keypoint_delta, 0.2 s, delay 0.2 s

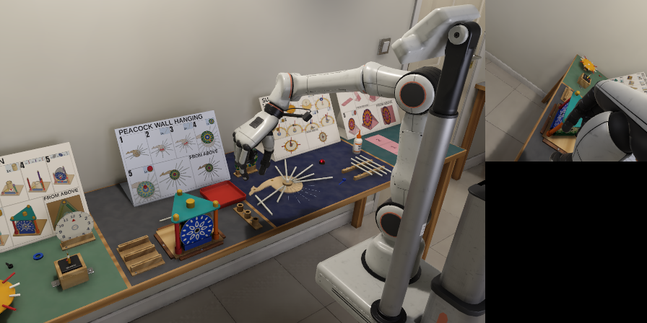R 52 672 1151, 0 100 1, -84 0 -55, 22, tips 21 36 177, 22 97 178, 9 62 105, -14 57 94, -31 56 85. Base. Camera 923, 1 48 88, 100 -2 0

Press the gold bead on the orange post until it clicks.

done
